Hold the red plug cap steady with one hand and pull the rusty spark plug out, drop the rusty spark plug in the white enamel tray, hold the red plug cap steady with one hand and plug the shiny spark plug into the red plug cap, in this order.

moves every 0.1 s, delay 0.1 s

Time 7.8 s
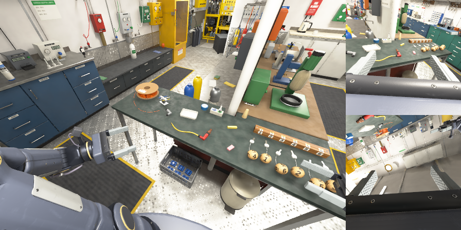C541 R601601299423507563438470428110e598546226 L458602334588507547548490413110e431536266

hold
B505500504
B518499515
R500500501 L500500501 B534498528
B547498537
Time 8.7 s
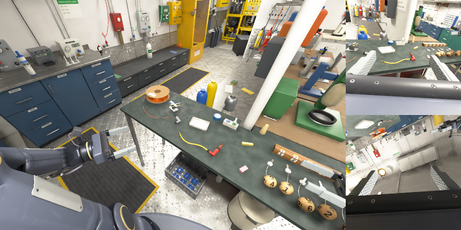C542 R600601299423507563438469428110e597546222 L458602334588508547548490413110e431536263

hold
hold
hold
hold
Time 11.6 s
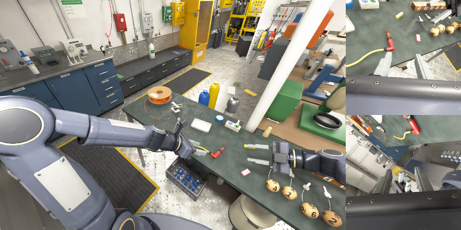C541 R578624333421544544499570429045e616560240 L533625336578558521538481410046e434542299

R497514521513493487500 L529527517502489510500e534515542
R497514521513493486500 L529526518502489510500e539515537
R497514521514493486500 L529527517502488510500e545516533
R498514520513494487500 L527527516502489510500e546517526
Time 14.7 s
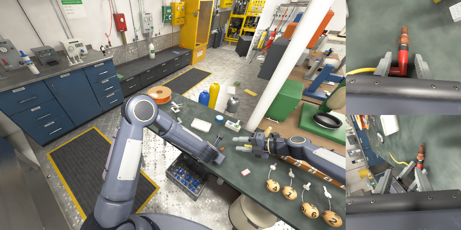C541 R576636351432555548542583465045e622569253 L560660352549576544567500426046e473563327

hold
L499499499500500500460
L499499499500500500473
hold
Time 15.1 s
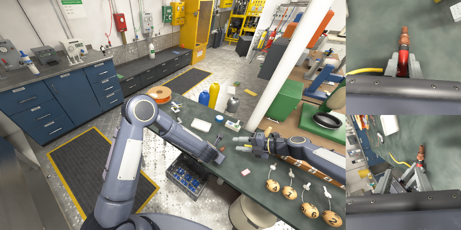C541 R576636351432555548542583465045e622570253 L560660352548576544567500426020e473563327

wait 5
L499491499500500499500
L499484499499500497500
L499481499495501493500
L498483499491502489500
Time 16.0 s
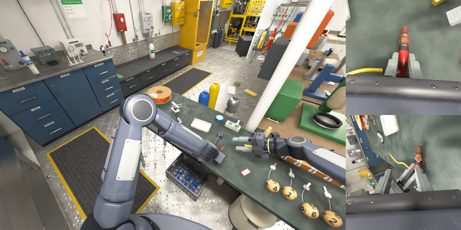C541 R576636351432555548542583465045e621570253 L560657352550575543567499426020e472561326

L499485499489502486500
L499486499489502485500
L500487499488502485500
L499487500488502485500
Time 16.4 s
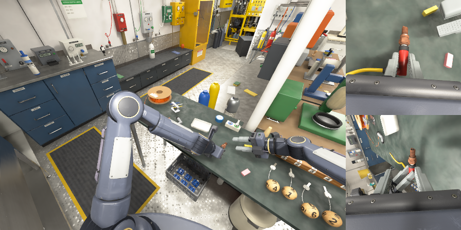C541 R576636351432555548542583465045e622570253 L560651352563571532563477426020e461561328

L499487500488502485500
L499489499490502486500
L499491499492501489500
L499494500495501493500
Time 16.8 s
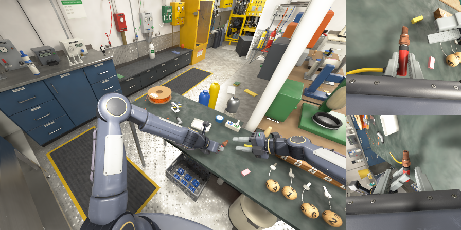C541 R576636351432555548542583465045e622570253 L560646352579559518553451431020e448569334

L499495500497500496500
hold
hold
hold
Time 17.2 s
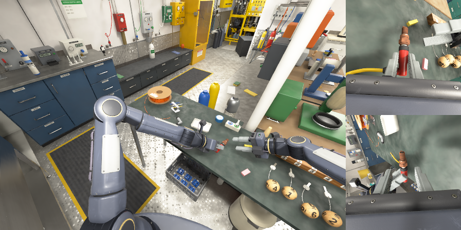C541 R576636351432555548542583465045e622569253 L560645352581556516550446433020e446570334

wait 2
L499500498
hold
L499500498
hold
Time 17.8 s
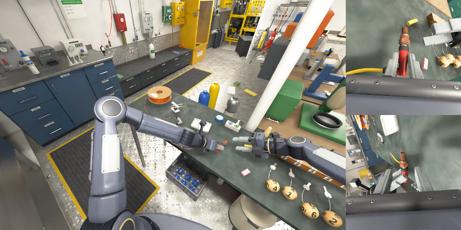C541 R576636351432555548542583465045e622569253 L560645352581556515550446433020e446571335

hold
R495503502500500500492
R491506505
R486509508
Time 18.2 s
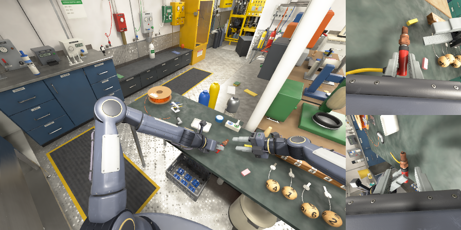C541 R575637352432555548542583465045e622570254 L560645352581556516550446433020e446571335

R483511509
R481513510
R482513510
R486510508
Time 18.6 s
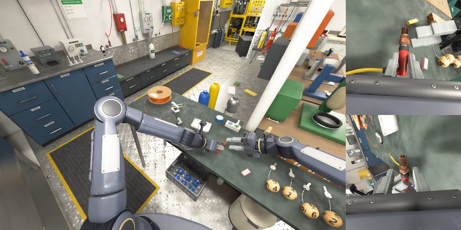C541 R568642356432555548542583465037e622574261 L560645352581556516550446433020e446571335

R489507506
R494504503
hold
hold
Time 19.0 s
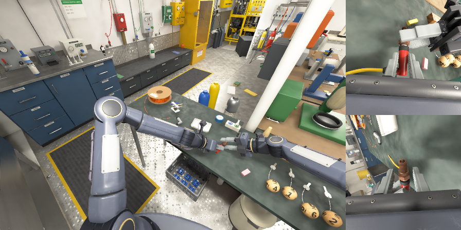C541 R565645359432555548542583465037e622575263 L560645352581556516550446433020e446571335

R499499499500500500462
hold
hold
hold
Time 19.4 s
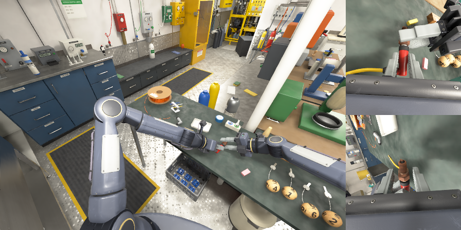C541 R565645359432555548542583464037e622575264 L560645352581556516550446433020e446571335

hold
hold
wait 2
R501498501
R503498502
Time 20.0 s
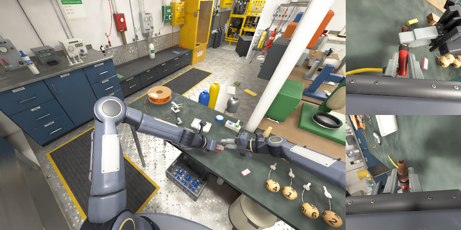C541 R565645359432555548542583464020e622575264 L560645352581556516550446433020e446571335

R505498504 L499500499
R506499505500501499500 L499500498500501500500
R506499504496502496500
R506500502491503491500
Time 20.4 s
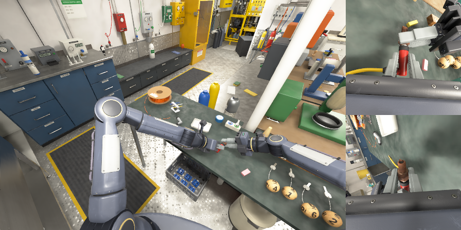C541 R565645360431555547543583465020e622576264 L561645352581556516550446433020e446571335

R505500502487503488500
R505500502485503486500
R505500502485504486500
R506499502485504485500
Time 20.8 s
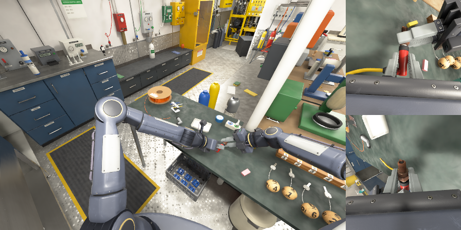C541 R566646359442574536554567449020e609563272 L561645353581556516550446433020e446572335

R506499501487504486500
R506498502490503489500
R505499502498502497500
R504498503507501504500
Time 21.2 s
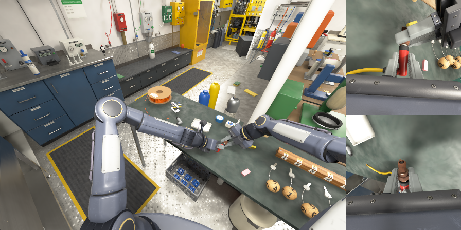C541 R566646359455586524561549438020e602559276 L561644353582555516550446432020e446572335

R504498503514500510500 L497501494
R504497504516499512500
R504497504517499513500
R504497504517499512500
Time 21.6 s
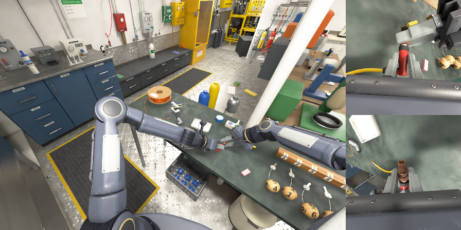C541 R566646359445577533555563446020e608562272 L561645353581556516550446432020e446571335

R504497504516500511500e533533484
R504497503513500509500e528531486
R505498503505501502500e508510496
R505499503495502494500
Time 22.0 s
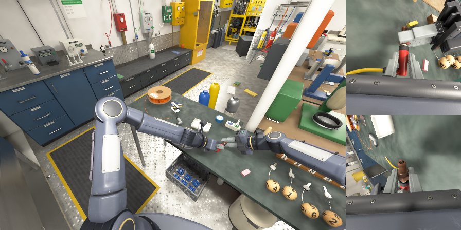C541 R566645360433559545544581461020e620574266 L561645353581556516550446432020e446572335

R505499503489503488500
R505500503486504486500
R506500502485504485500
R507499502486504486500
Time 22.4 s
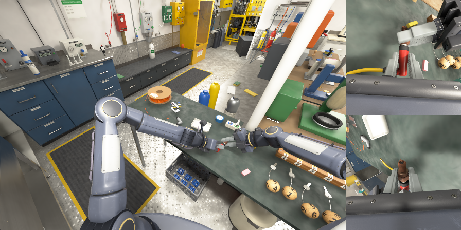C541 R566646360442573536554567449020e609563272 L561645353582555516550446433020e446572335

R507499502487504486500
R507499502489504488500
R506498503498502496500
R505498504508501504500
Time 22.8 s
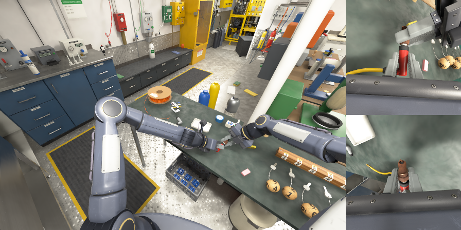C541 R567646360455586523561549438020e602559276 L561644353582555516550446432020e446572335

R505498503514500510500
R505497504516499512500
R504497504517499512500
R504497504517500512500
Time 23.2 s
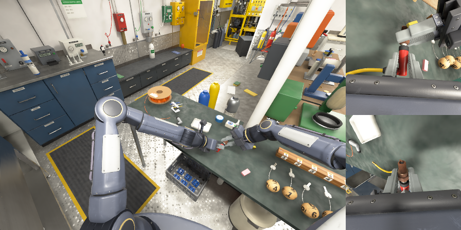C541 R566645360443574535554566448020e612565271 L561644353581556516550446432020e447571335

R505496504516500511500
R505496504514500510500
R505497503509501506500
R505498503
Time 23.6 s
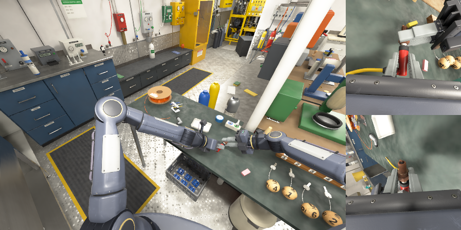C541 R566645360432558545544581462020e620573266 L561644353582556516550446432020e446571335

hold
hold
R505499503497502495500
R506500503492503491500
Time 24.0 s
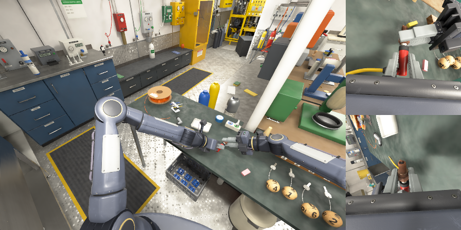C541 R566645360431555547542583464020e620574266 L561644353582555516550446432020e446572335

R505500503488503487500
R506500502485504485500
R506500502485504485500
R507499502485504485500
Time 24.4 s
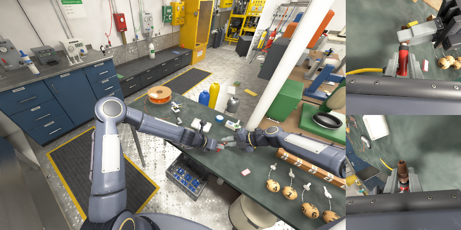C541 R567645360442574535554567449020e608562272 L561644353582555516550446432020e446572335

R507499502487504486500
R506498502489504488500
R505498502494503492500
hold
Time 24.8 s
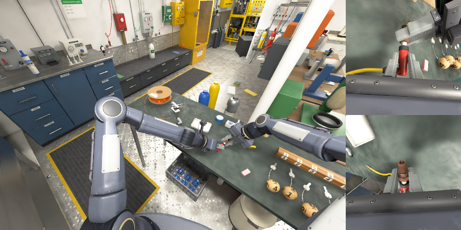C541 R569646361457587523561547436020e600558278 L561645352582556516550446432020e446571335

hold
hold
R505498504
R511497510
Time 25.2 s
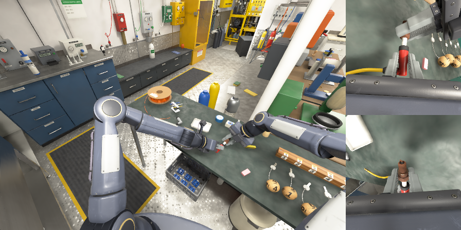C541 R569645361458588523562546436020e600558278 L560645352581556515550446432020e446570334

R518494521499502500500
R521490530498505499500
R516484539497508497500e493515526
R509480544497512496500
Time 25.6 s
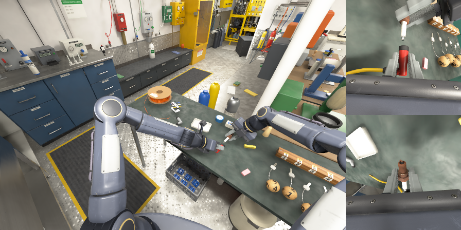C541 R576643370460589523559544432020e599563285 L560645351581556515550446432020e446570334

R503478548496515496500
R499479548496516496500
R490485543498516498500
R481491537500518500500
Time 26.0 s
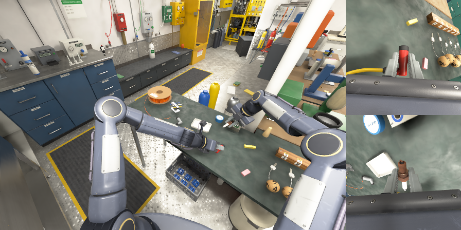C541 R578635390470592524546536419020e589570299 L560645351581556515550446432020e446571334

R473499529502518502500
R466505522503518503500
R460512515505517505500
R456515511506516506500
